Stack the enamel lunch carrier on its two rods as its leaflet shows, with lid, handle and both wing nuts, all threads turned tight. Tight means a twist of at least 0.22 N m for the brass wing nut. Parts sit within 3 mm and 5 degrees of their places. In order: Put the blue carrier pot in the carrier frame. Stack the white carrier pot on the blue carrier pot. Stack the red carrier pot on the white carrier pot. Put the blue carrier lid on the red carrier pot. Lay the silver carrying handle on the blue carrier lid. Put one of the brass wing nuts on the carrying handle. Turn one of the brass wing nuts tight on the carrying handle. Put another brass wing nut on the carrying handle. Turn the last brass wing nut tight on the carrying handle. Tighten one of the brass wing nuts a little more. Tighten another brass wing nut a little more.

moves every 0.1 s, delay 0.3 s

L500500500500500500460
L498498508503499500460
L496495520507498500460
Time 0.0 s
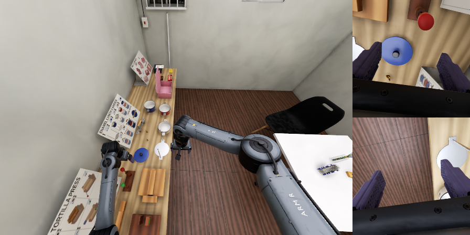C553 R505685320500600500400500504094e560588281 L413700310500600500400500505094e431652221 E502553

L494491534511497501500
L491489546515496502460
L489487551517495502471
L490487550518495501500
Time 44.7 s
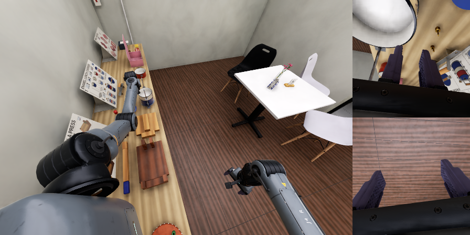C554 R577685272500600500450500587094e573588205 L413668448485588546405500468030e434624334 E560554

B510541501
B512548501
B513554501
B514558500
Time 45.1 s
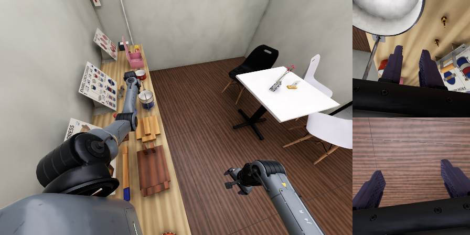C554 R577684272500600500450500587094e574588202 L413668448485588546405500468030e435624332 E560554

B515562500
B516565501
B516566501
B516565501
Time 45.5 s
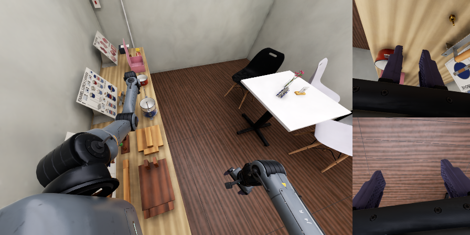C554 R577685272500600500450500587094e573588205 L413668448485588546405500468030e434624334 E560554

B515562501
B514559501
B513555500
B512549500
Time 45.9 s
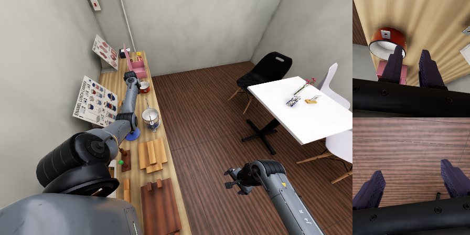C554 R576685272500600500450500587094e573588205 L413667448485588546405500468030e434624334 E560554

B510542500
B508533501
B506525501
B504515500
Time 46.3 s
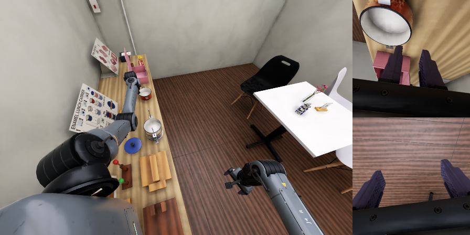C554 R576685273500600500450500587094e573588205 L413667448485588546405500468030e434624334 E560554

hold
hold
hold
hold
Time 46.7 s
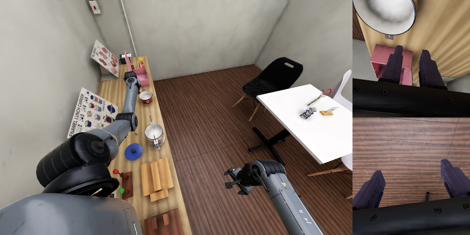C554 R576685273500600500450500587094e573588204 L413667448485588546405500468030e434624334 E560554

hold
hold
hold
hold
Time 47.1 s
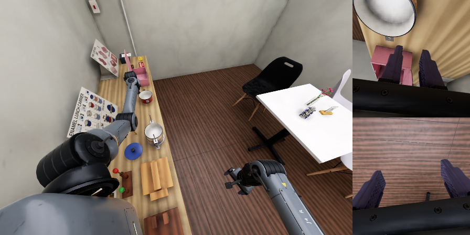C554 R577685272500600500450500587094e573588205 L413668448485588546405500468030e434624334 E560554

hold
L500509502503499501500
L499518504505499502500
L499526505507499503500
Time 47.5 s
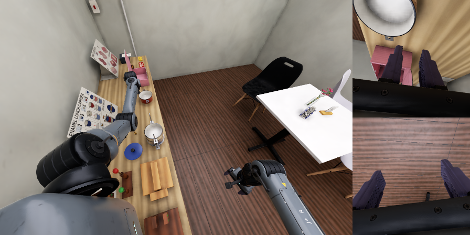C554 R577685272500600500450500587094e573588205 L413668448485588546405500468030e434624334 E560554

L498527507508498503500
L499524506507499502500
L499516504506499502500
L499508502
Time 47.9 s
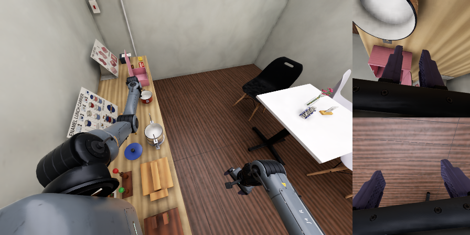C554 R576685272500600500451500587094e573588205 L413676450481583552406500467030e435626333 E560554

L500503500
hold
hold
hold
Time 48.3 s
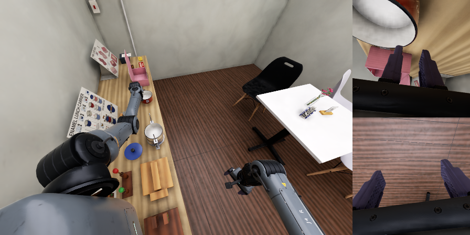C554 R577685272500600500450500587094e573588205 L412682452479579558406500465030e436627332 E560554

hold
hold
L500501500
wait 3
L500511499
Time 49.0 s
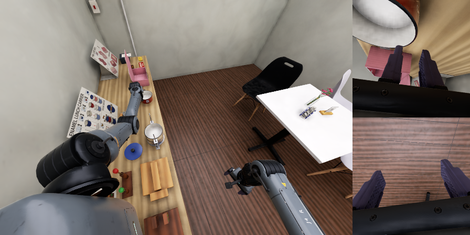C554 R577685272500600500450500587094e573588205 L412682452479579557406500465030e436627331 E560554

L500522499
L500526499
L500522500
L500512501
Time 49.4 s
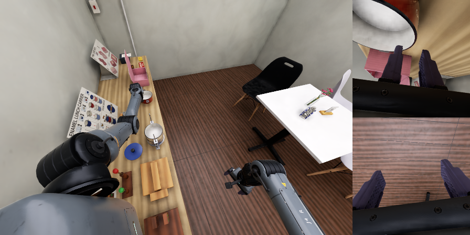C554 R576685272500600500450500587094e573588205 L412686451479579557406500465030e436627332 E560554

L500504500
hold
L500500500500500500470
L500500500
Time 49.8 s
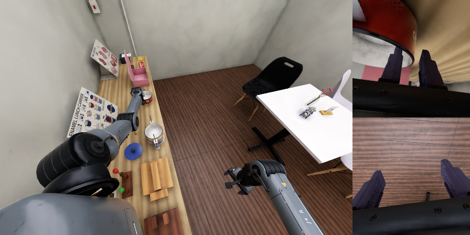C554 R577685272500600500450500587094e573588205 L412693451479579558406500465030e436625334 E560554

hold
hold
hold
hold
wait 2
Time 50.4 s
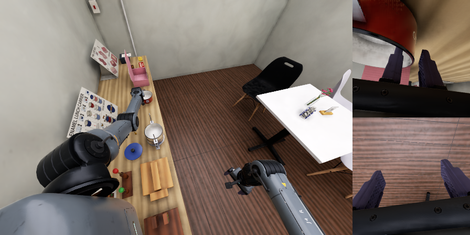C554 R577685272500600500451500587094e573588205 L412693451479579558406500465022e436625334 E560554

hold
hold
L501485500
L501468500
L501454499500501500500
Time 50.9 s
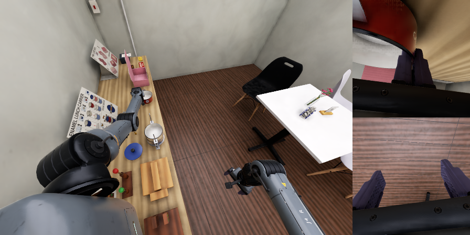C554 R576685272500600500450500587094e573588205 L412693451478579557406500465008e436625334 E560554

L501446498
L502443498501501500500
L502442498
L502442498500501499500
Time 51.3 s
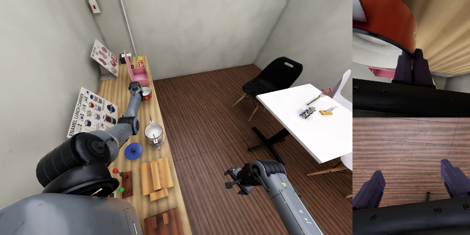C554 R577685272500600500451500587094e573588205 L413676450479579557406499466008e436629330 E560554

L502443498500501499500
L502447499
L502454498
L501466499500501500500
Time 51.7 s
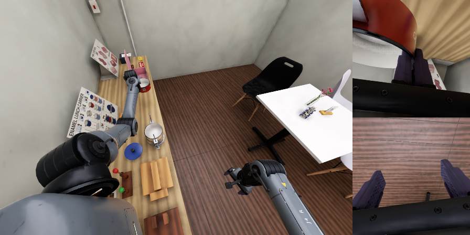C554 R577685272500600500450500587094e573588205 L414654449480579558405500468008e434629330 E560554

L500479500
L500489500
hold
L500499500
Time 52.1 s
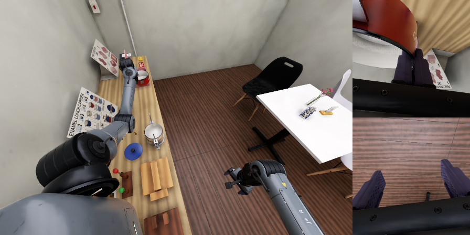C554 R576685272500600500450500587094e573588205 L414636448481579558405499469008e431625333 E560554

hold
L500499500501500499500 B500499500
B499495500
B497487500
B494477500
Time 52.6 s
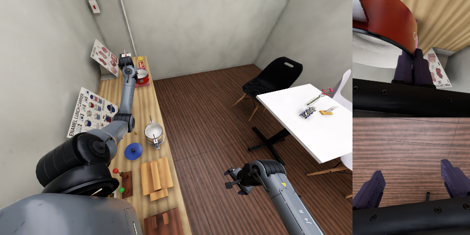C554 R576685272500600500450500587094e573588205 L414635448481579558405499469008e431625333 E560554

B492467500
B490459500
L501501499 B488452500
B486446500
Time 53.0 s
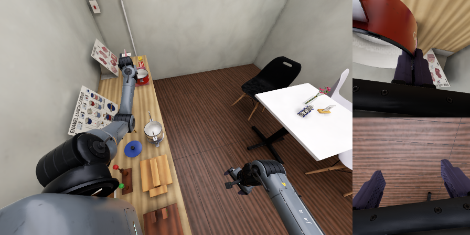C554 R576685272500600500451500587094e573588205 L414635448481579559405500469008e431625333 E560554

B485441500
B485438500
B484436500
B484435500
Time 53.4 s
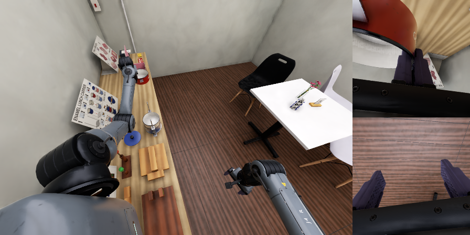C554 R576685272500600500451500587094e573588205 L414635448481579558405500469008e431625333 E560554

B484435501
B485437501
B485441500
B486446500
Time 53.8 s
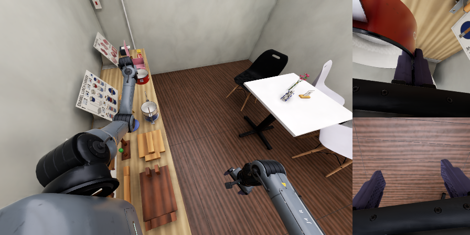C554 R577685272500600500450500587094e573588205 L414635448481579558405500469008e431625333 E560554

B488452500
B490459500
B492467500
B494476500
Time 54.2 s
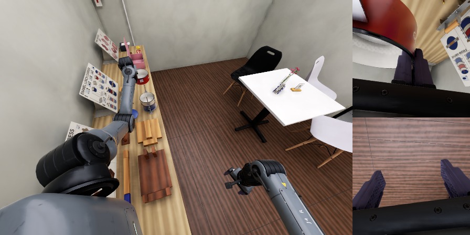C554 R577685272500600500450500587094e573588208 L414636448481579558405500469008e430625336 E560554

B496485500
hold
hold
hold
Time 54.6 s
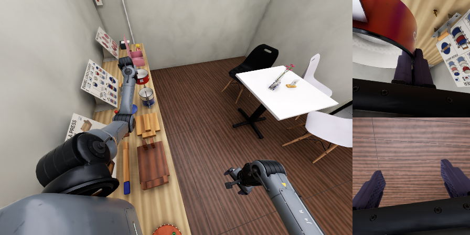C554 R577685272500600500450500587094e573588205 L414636448481579558405500469008e431625333 E560554

hold
hold
hold
hold
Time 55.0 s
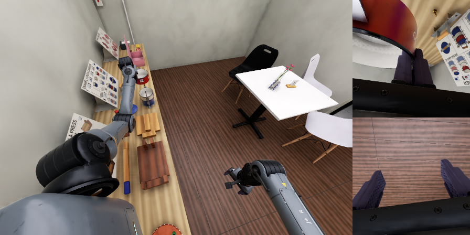C554 R576685272500600500450500587094e573588205 L414635448481579559405500469008e431625333 E560554

L505513495500501500500
L510527490
L509535491500501500500
L503531497500501500500
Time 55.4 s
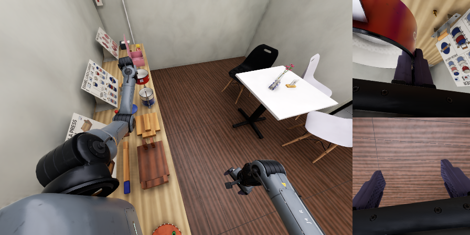C554 R576685272500600500451500587094e573588205 L415637448481579559405500470008e432626332 E560554

L500518500
hold
hold
hold
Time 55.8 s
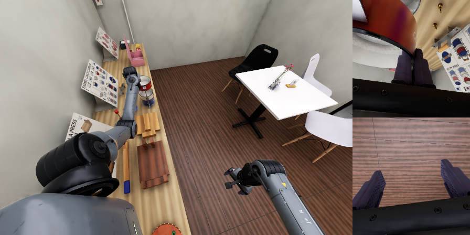C554 R577685272500600500451500587094e573588205 L417650445482579558404499471008e433631328 E560554

hold
hold
L500499501
L500499502
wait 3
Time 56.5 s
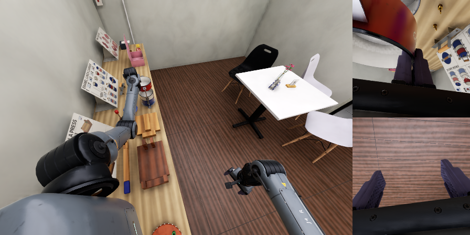C554 R577685272500600500450500587094e573588205 L417650445482579559404499471008e434631327 E560554

L500500499
L500502499
L500504499
L501505500
L501505500
L500505500
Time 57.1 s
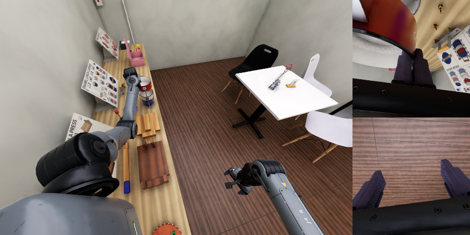C554 R577685272500600500450500587094e573588205 L417650445482579559404499471008e434631327 E560554

L499503500
L500498500
hold
hold
